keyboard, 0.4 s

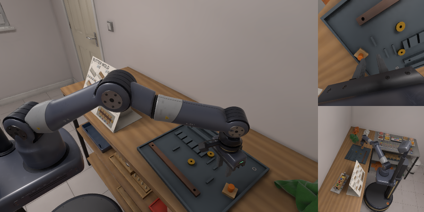R 229 552 406, 8 100 5, -41 -1 91, 33. Base. Camera 649, 0 57 82, 100 0 0

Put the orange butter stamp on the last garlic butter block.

> d21 f28 s33
